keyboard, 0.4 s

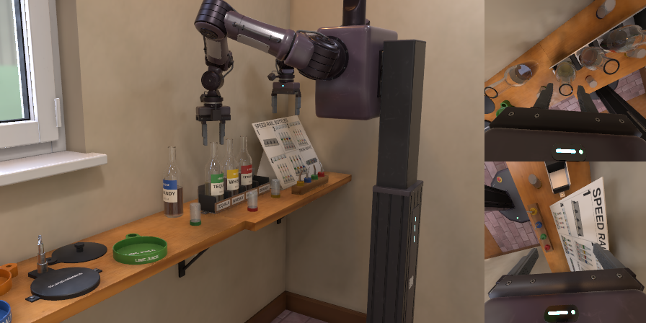R 182 183 2018, 0 100 0, -73 0 69, 110. L -100 252 1639, 0 100 0, 94 0 33, 48. Base. Camera 496, 0 19 98, 100 0 0

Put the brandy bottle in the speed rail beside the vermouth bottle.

L> a37 r45 s25 e19
